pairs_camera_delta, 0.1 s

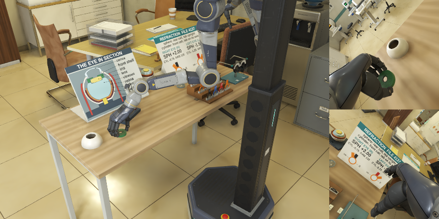R 344 -508 1847, 2 85 52, -76 -32 57, 96, tips 15 -12 123, 21 106 124, 4 106 125, -13 107 122, -28 104 102. L -205 98 1418, 2 86 52, 88 -26 40, 46, tips 15 -16 124, 21 -76 126, 3 -77 126, -12 -70 122, -27 -72 109. Base. Camera 891, -2 -85 -52

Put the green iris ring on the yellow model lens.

R: position x=+0 y=+0 z=+0 rotation rx=+0.0 ry=+0.0 rz=+0.1 | L: position x=+13 y=-41 z=+27 rotation rx=+0.6 ry=+6.1 rz=+3.3 grip=-15 thumb thumb_x=+0 thumb_y=-14 thumb_z=-2 index index_x=+0 index_y=+9 index_z=-1 middle middle_x=+0 middle_y=+6 middle_z=-1 ring ring_x=+0 ring_y=+0 ring_z=+0 little little_x=+0 little_y=+0 little_z=+0 | base forward=+0 left=+0 turn_left=+0.0
